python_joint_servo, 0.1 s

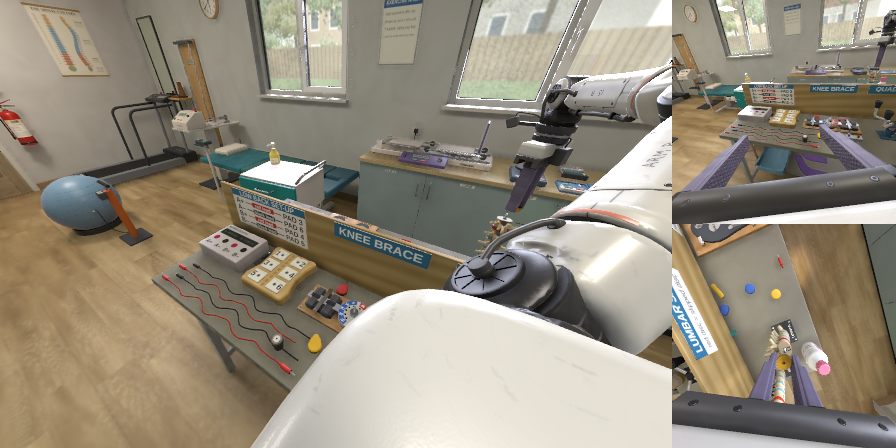R joints 45 132 -80 57 -52 86 -44, -13 -776 303, 0 0 -100, -49 -87 0, 25. L joints 18 28 0 132 -95 81 -19, 403 69 322, 30 -89 -35, -94 -34 6, 128. Torso joints 389. Base. Head -58 34. Camera 117 -75 597, 44 -70 -56, -85 -53 0
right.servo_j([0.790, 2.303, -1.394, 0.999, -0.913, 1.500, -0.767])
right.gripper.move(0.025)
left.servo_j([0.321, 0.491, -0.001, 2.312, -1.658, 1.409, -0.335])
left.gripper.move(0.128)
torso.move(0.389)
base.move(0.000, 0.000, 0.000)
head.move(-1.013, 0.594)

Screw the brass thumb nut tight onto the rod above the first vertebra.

right.servo_j([0.785, 2.283, -1.390, 0.987, -0.914, 1.494, -0.761])
right.gripper.move(0.019)
head.move(-1.011, 0.595)
